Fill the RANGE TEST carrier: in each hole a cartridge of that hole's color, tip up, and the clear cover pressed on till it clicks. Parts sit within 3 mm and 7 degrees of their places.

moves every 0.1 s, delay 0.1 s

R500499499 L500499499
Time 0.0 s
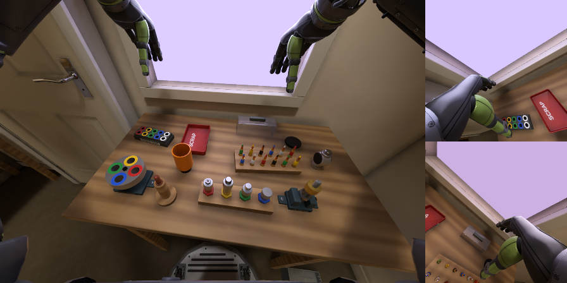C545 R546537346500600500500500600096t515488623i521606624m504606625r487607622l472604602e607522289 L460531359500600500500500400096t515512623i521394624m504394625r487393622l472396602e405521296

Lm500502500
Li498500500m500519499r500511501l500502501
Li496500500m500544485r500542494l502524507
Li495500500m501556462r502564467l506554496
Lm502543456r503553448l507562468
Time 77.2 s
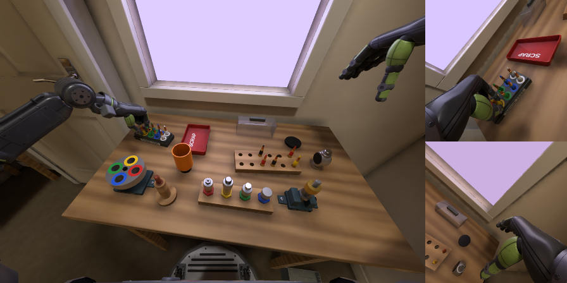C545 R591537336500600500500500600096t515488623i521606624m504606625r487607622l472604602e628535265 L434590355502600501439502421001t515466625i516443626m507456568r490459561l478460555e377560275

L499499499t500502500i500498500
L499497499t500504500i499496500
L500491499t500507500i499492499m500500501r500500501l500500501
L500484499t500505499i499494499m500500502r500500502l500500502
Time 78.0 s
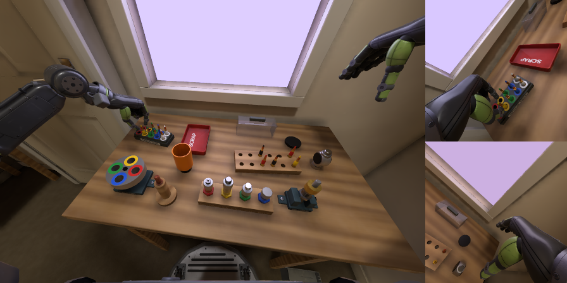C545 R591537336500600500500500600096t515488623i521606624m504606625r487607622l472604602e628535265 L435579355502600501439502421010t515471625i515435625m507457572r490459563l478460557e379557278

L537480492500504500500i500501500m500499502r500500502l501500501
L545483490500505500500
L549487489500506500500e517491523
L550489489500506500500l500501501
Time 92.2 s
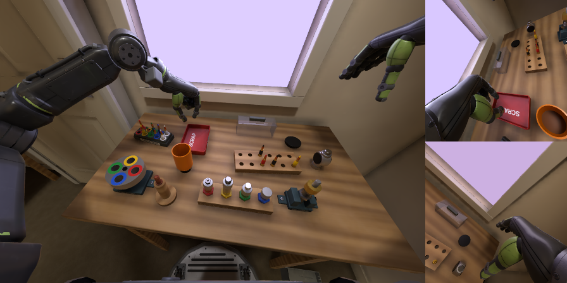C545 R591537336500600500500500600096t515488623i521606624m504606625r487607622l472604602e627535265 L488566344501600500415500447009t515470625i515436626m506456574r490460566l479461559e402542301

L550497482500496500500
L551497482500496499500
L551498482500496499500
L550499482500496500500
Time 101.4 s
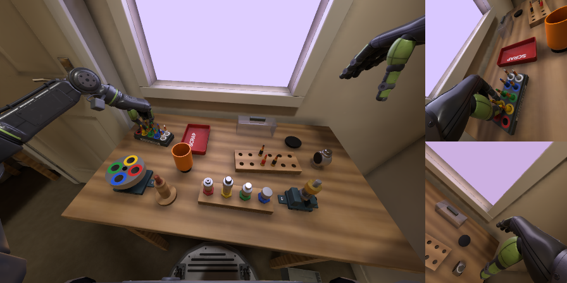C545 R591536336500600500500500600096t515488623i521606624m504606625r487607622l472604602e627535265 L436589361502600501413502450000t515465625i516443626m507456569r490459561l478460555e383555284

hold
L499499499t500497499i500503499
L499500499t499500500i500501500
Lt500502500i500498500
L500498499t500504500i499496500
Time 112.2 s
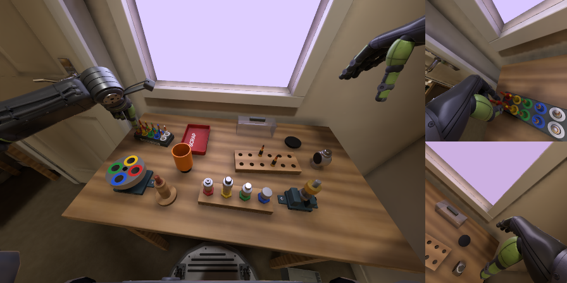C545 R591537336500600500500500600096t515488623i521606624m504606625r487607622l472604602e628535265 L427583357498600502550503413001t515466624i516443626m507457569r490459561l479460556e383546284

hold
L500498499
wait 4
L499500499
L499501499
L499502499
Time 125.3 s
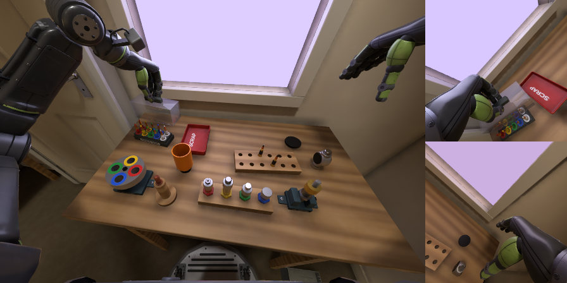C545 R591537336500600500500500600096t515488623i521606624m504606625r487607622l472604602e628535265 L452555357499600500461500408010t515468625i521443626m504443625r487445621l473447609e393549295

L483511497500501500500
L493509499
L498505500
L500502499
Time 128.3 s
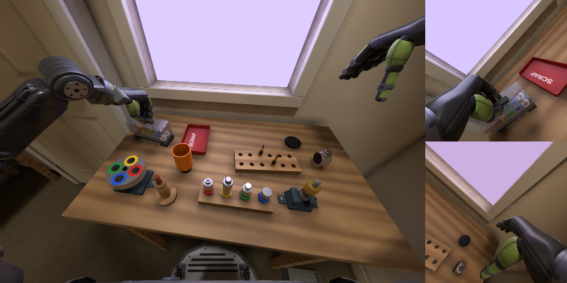C545 R591537336500600500500500600096t515488623i521606624m504606625r487607622l472604602e628535265 L443573353502599515460514409010t515468625i521443626m504443625r487445621l473447609e379561279

L498499504
L499500504498500500500
L499501505495500500500
L499501505494500500500
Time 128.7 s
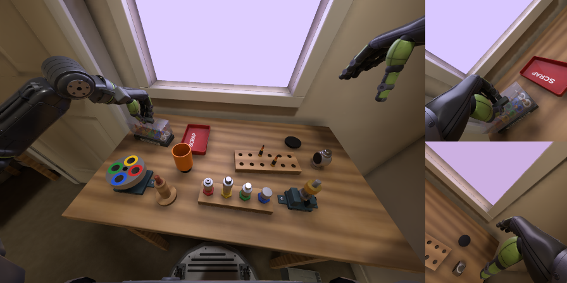C545 R591537336500600500500500600096t515488623i521606624m504606625r487607622l472604602e628535265 L443574355502599511460511409010t515468625i521443626m504443625r487445621l473447609e381561281

L500502505493500500500
L500502504493500500500
L500502502495500500500
L500501499
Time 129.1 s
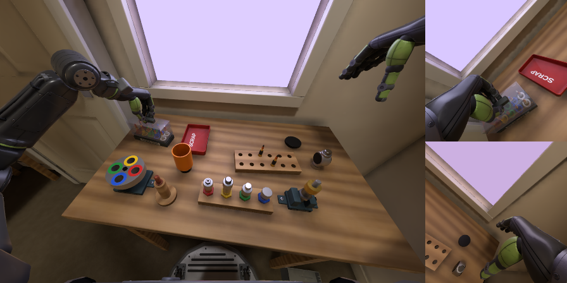C545 R591537336500600500500500600096t515488623i521606624m504606625r487607622l472604602e627535265 L443575356502600501460502408010t515468625i521443626m504443625r487445621l473447609e384560285

L500500498
hold
hold
L499502499
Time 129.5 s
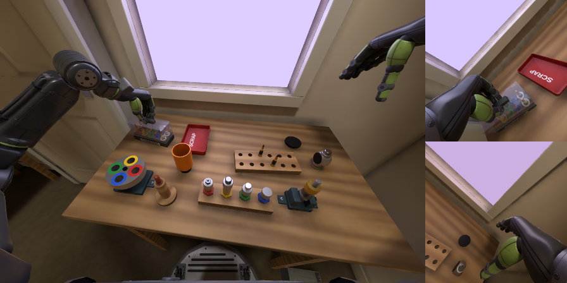C545 R591537336500600500500500600096t515488623i521606624m504606625r487607622l472604602e628535265 L443575356502600501460502408010t515468625i521443626m504443625r487445621l473447609e384560285

L499505499
L500506499
L500507499
L500509499
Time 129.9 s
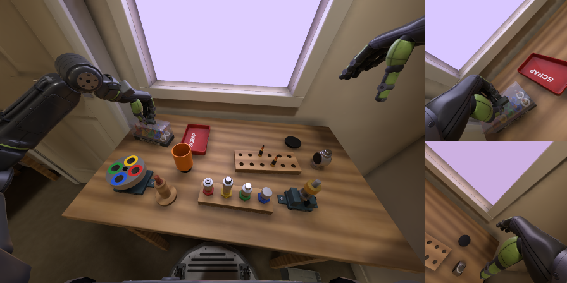C545 R591537336500600500500500600096t515488623i521606624m504606625r487607622l472604602e627535265 L443577357502600502460503408010t515468625i521443626m504443625r487445621l473447609e383561284

L499511499
L499511499
L499510499499500500500
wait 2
L500506499
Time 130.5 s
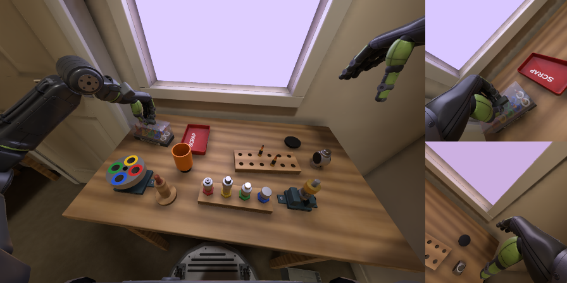C545 R591537336500600500500500600096t515488623i521606624m504606625r487607622l472604602e627535266 L443577357502600502460503408010t515468624i521442626m504443625r487445621l473447609e383562284

L500498499
L500494499t500497500i500502500r501500500
L500494499t500499500i500501500m500501500r500501500
L500494499t500502500i500498500m500498500r500498500l500498500
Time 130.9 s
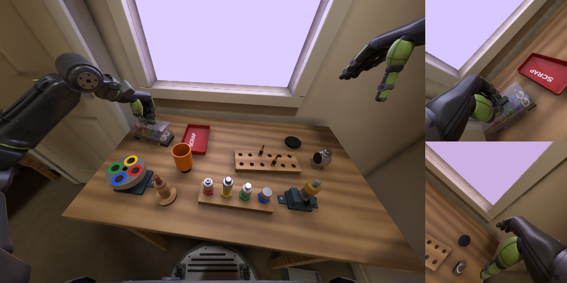C545 R591537336500600499500501600096t515488623i521606624m504606625r487607622l472604602e628535265 L443576356502600501460502408011t515469625i521442626m504443625r488444621l473447609e384561284

L500494498t500503499i500496499m500495500r499496500l500495500
L500493499t500509499i500487499m500488500r500487500l499486500
L500489499t500507500i500489499r500489500l500485500
L499480499t500504500i500493500r500490500l500488500
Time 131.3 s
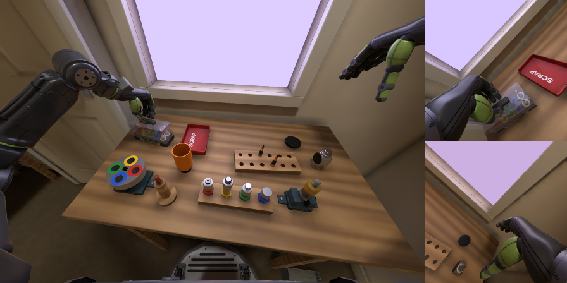C545 R591536336500600500500500600096t515488623i521606624m504606625r487607622l472604602e628535265 L443575356502600501460502408019t515472624i521438626m504438625r487440621l473442609e384560285

L500471499l500493500
L501467499r500498500
L500467499
L500472499
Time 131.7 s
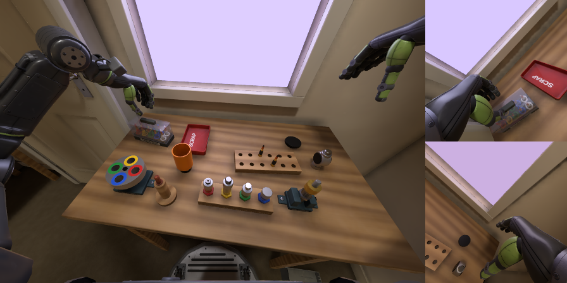C545 R591537336500600500500500600096t515488623i521606624m504606625r487607622l472604602e628535265 L443564356502600501460502408031t515476624i521430626m504431625r487430622l472429609e386556288

L499480499
L499489499
hold
hold
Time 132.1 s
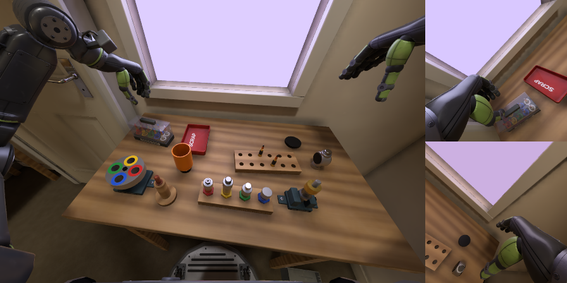C545 R591537336500600500500500600096t515488623i521606624m504606625r487607622l472604602e627535265 L443555356502600501460502408030t515476624i521431626m504431625r487430621l472428609e388552290

L500499499
hold
hold
hold
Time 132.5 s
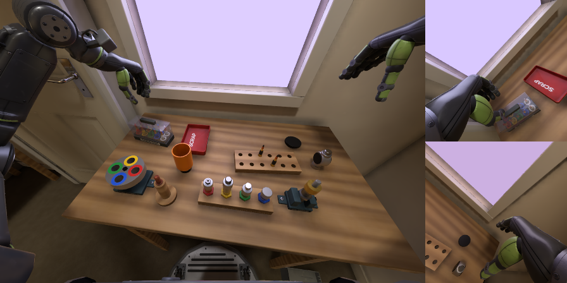C545 R591537336500600500500500600096t515488623i521606624m504606625r487607622l472604602e627535265 L443555356502600501460502408030t515476624i521431626m504431625r487430621l472428609e388552291

hold
hold
hold
hold
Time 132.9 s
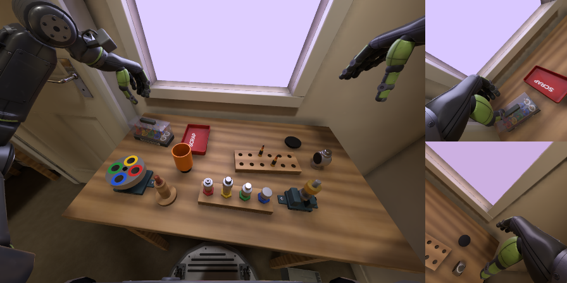C545 R591537336500600500500500600096t515488623i521606624m504606625r487607622l472604602e628535265 L443555356502600501460502408030t515476624i521431626m504431625r487430621l472428609e388552291

done
